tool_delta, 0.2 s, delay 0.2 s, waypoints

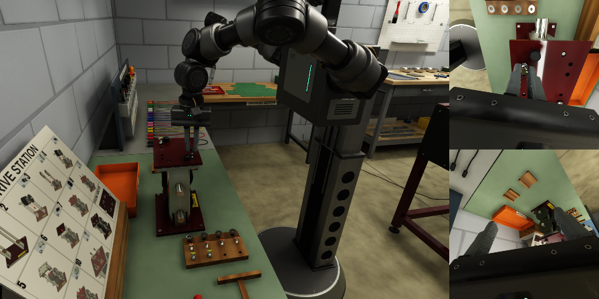R -107 271 1297, -15 88 -45, 95 0 -31, 100. L -83 354 750, 0 100 0, -100 0 -1, 12. Camera 1394, 2 43 90, 100 -4 0

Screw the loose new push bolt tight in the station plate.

R500500500 L500500500500500618496
